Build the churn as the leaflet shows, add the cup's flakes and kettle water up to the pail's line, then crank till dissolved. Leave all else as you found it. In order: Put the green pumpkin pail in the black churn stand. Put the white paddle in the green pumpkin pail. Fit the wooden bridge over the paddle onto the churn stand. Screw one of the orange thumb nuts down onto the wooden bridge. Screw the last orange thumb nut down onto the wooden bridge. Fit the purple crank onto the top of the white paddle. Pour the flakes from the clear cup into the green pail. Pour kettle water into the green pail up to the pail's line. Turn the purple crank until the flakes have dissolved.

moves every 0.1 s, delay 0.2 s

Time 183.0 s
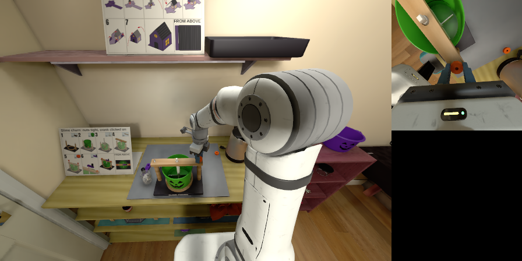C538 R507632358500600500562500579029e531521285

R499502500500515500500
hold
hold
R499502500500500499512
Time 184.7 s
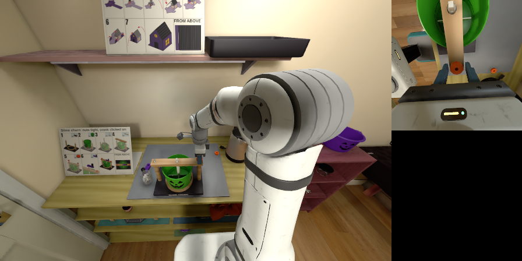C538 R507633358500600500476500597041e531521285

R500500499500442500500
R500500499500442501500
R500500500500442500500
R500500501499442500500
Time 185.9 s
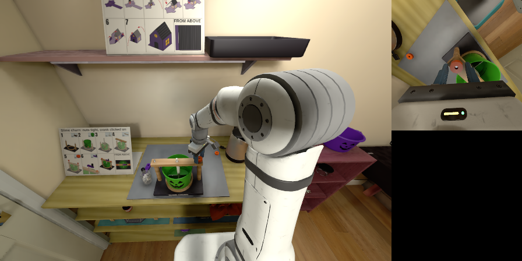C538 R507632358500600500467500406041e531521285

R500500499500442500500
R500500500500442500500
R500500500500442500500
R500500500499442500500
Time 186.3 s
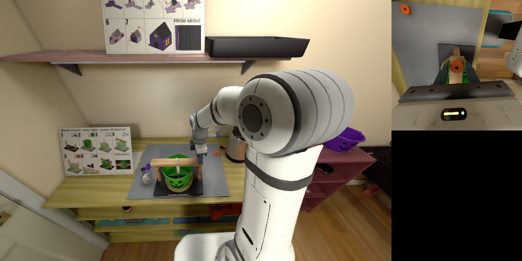C538 R507632358500600500538500407041e531521284

R500500500499442500500
R500500500500442500500
R500499500500446501500
R500499499500465500500
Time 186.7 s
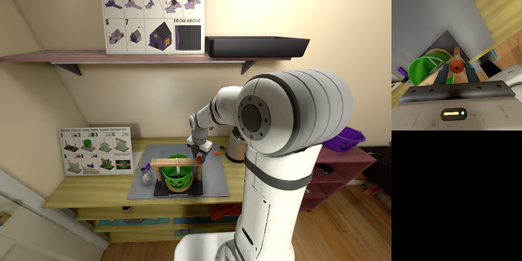C538 R507632358500600500594500465041e531521285

R500500500500486500500
hold
R500500500500500500484
hold
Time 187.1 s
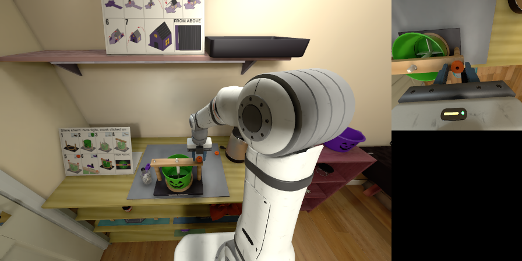C538 R507632358500600500600500506041e531521285

hold
hold
hold
hold
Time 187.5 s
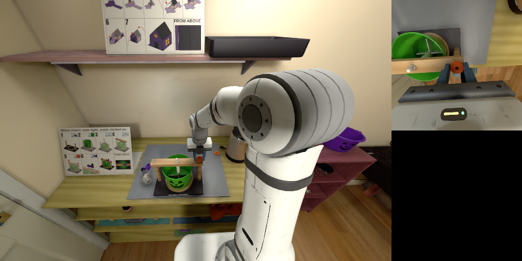C538 R507632358500600500600500506031e531521285

R499500500500504500500
R499500500500523500500
R499500500500544500500
R499500500500556500500
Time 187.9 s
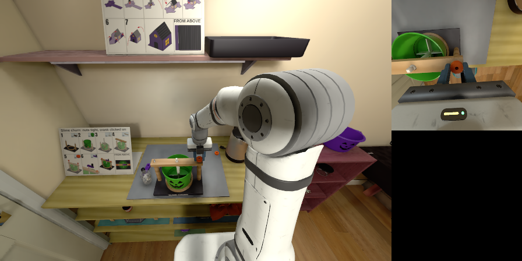C538 R507632358500600500600500501030e531521285

R499500500501558500500
R499500500501559500500
R499500500500559500500
R499500500500559500500
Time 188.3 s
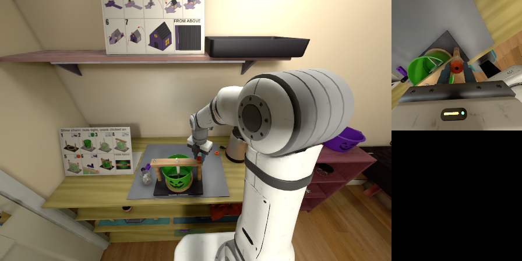C538 R507632358500600500573500432030e531521285

R499500500501559500500
R499500500501559500500
R499500500500558500500
R499500500501558500500
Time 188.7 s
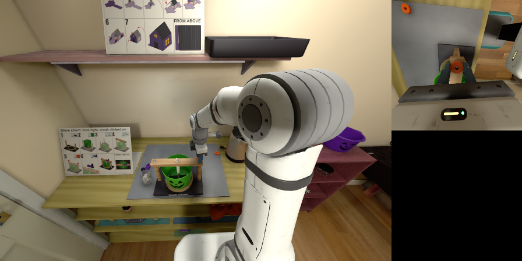C538 R507632358500600500499500400030e531521285

R499500500501559500500
R499500500501559500500
R499500500501558499500
R499500500500558499500
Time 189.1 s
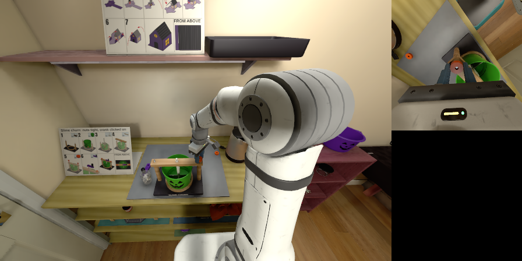C538 R507633358500600500426500433030e531521285

R499500500500559499500
R499500500501559499500
R499500500501559499500
R499500500501558499500
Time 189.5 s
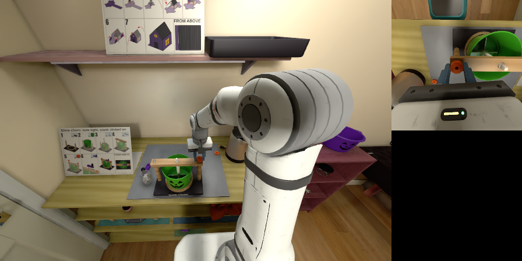C538 R507633358500600499400500508030e531521285

R499500500500558499500
R499500500500558499500
R499500500500559500500
R499500500500559500500
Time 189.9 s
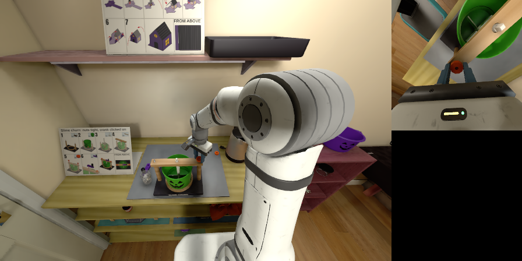C538 R507633358500600500438500578030e531521285

R499500500500559499500
R499500500500558499500
R499500500500558500500
R499500500501558500500
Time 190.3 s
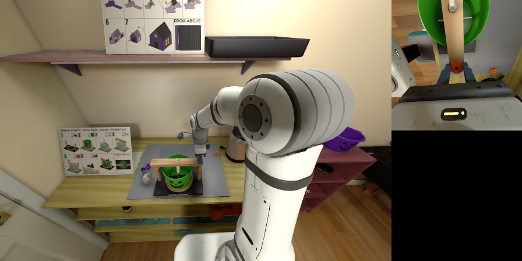C538 R507633358500600500516500599030e531521285

R499500500501555500500
R499500500501535500500
R499500500501514500500
hold
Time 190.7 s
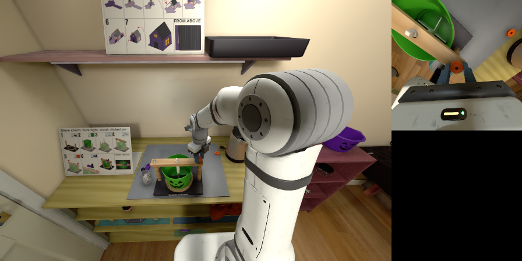C538 R507633358500600500580500560030e531521285

hold
R499500500500500500511
hold
hold
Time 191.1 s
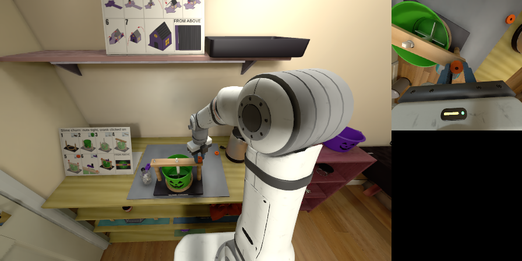C538 R507633358500600500583500555030e531521285

hold
R500499500501496500500
R500499500500477500500
R500500500500456500500
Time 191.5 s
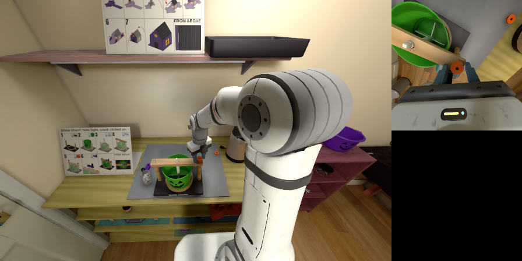C538 R507633358500600500583500555041e531521285

R500500500500444500500
R500500500500442500500
R500500500500442500500
R500500500499442500500
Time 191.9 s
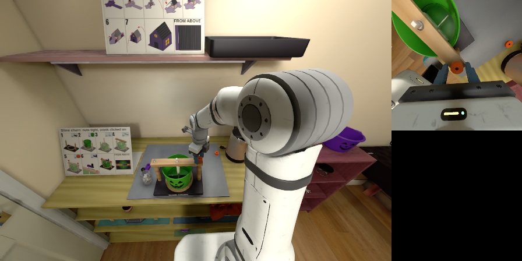C538 R507633358500600500536500593041e531521285

R500500500499442500500
R500500500500442500500
R500500500500442501500
R500499500499442500500
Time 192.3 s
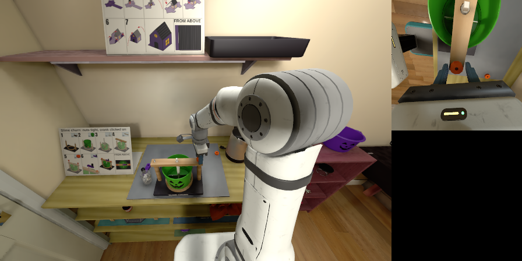C538 R507633358500600500456500590041e531521285

R500499500499442500500
R500500500500442500500
R500500499500443500500
R500500499500443500500
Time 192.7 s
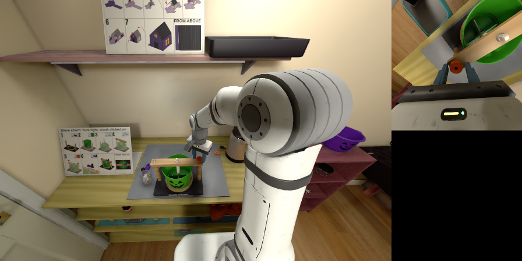C538 R507633358500600500404500529041e531521285

R500500500499442500500
R500500500499442500500
R500500500500442500500
R500500500500442500500
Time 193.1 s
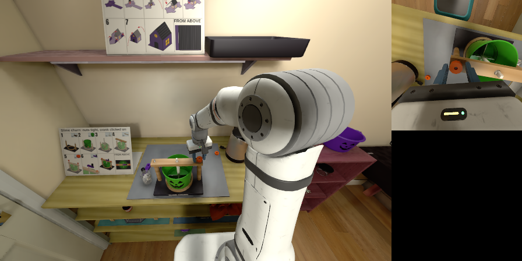C538 R507633358500600500419500442041e531521285

R500499500500442500500
R500500500499442500500
R500500500499442500500
R500500500500442500500
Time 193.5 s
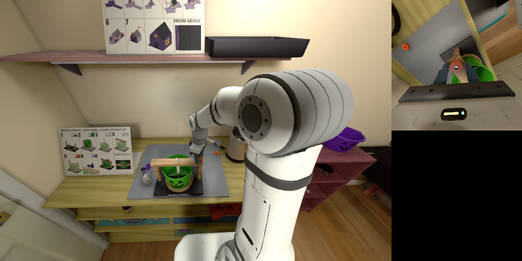C538 R507633358500600500488500401041e531521285

R500499500500442501500
R500499500500442501500
R501500500500442500500
R500500500500442500500
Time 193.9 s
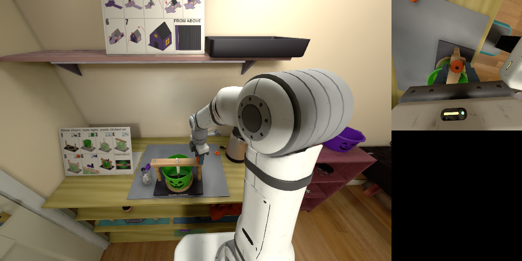C538 R507633358500600500564500424041e531521285

R500500500499442500500
R500500500500446500500
R500500500500465500500
R500500499500486500500
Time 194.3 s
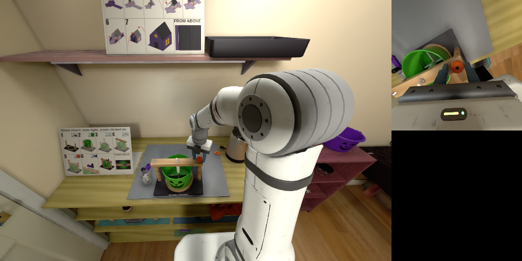C538 R507633358500600500599500485041e531521285

R500500500
R500500500500500500484
hold
hold
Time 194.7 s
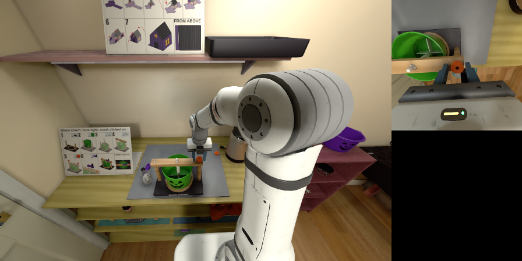C538 R507633358500600500600500506041e531521285

hold
hold
hold
R499500500500504500500
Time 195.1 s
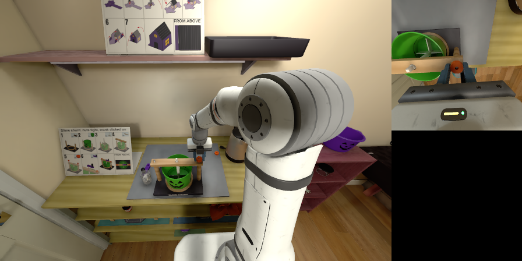C538 R507633358500600500600500506031e531521285

R499500500500523500500
R499500500500544500500
R499500500500556500500
R499500500500559500500
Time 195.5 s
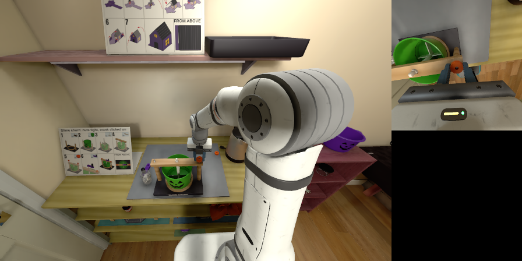C538 R507633358500600500597500476030e531521285

R499500500501559500500
R499500500501559500500
R499500500501558500500
R499500500500558500500
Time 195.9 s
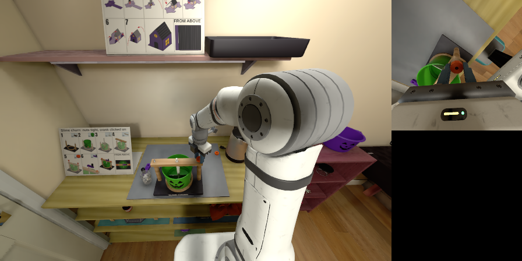C538 R507633358500600500549500413030e531521285

R499500500500559500500
R499500500501559500500
R499500500501558499500
R499500500500558499500
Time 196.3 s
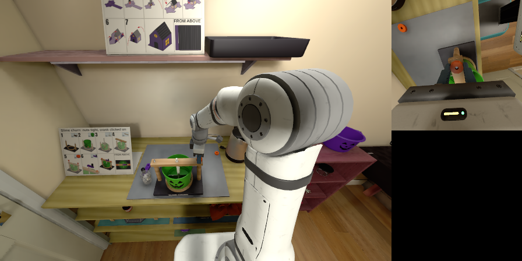C538 R507633358500600500469500405030e531521285

R499500500501559499500
R499500500501559500500
R499500500501558500500
R499500500501558499500
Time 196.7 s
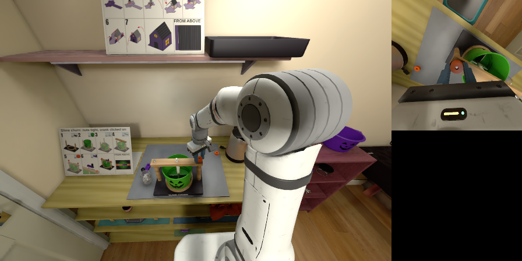C538 R507633358500600500409500458030e531521285

R499500500500559499500
R499500500500559500500
R499500500500558500500
R499500500500558499500
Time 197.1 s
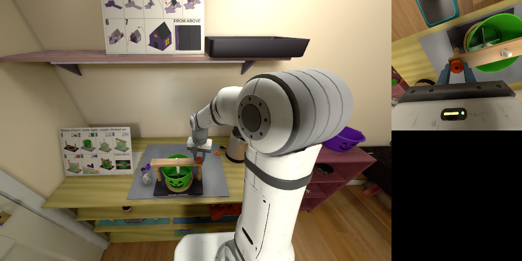C538 R507633358500600500408500538030e531521285

R499500500500559499500
R499500500500559499500
R499500500500558500500
R499500500500558500500
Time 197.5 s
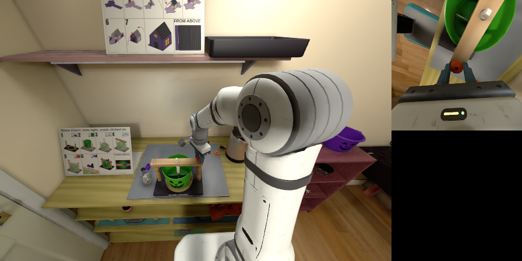C538 R507633358500600500465500594030e531521285

R499500500501558500500
R499500500501559500500
R499500500501559499500
R499500500501555499500
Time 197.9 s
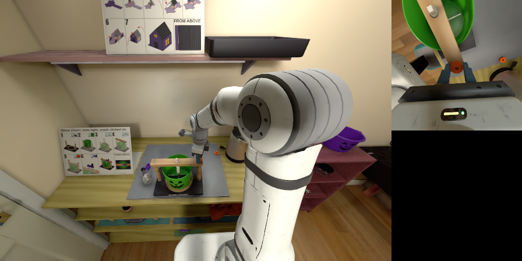C538 R507633358500600500544500590030e531521285

R499500500501535499500
R499500500501514500500
hold
hold
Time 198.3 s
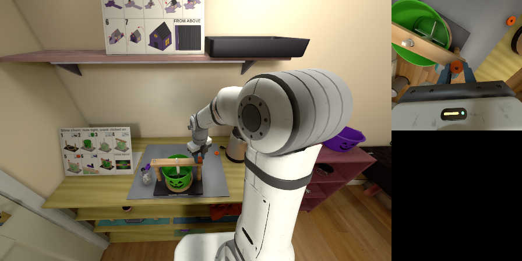C538 R507633358500600500583500556030e531521285

R499500500500500500511
hold
hold
hold
R500500500500497500500
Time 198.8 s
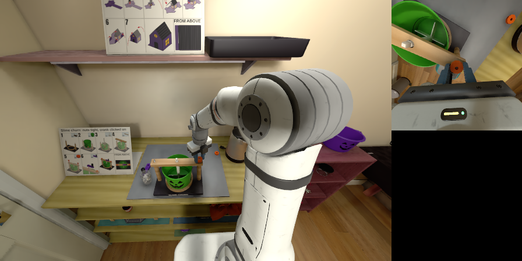C538 R507633358500600500583500555039e531521285

R500500500500479500500
R500499500500460500500
R500499500500449500500
R500500500500447500500
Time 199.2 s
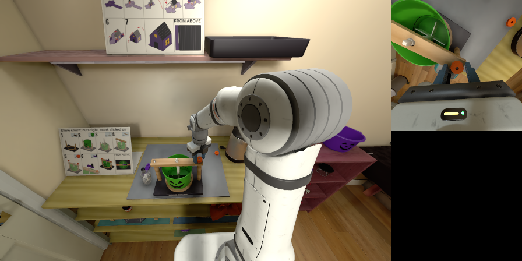C538 R507633358500600500571500570041e531521285

R500500500500447500500
R500500500500447500500
R500500500499447500500
R500500500499447500500
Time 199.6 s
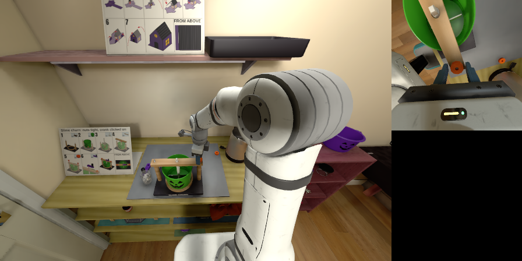C538 R507633358500600500505500600041e531521285

R500500500500447500500
R500499500500447501500
R500499500499447500500
R500500500499447500500
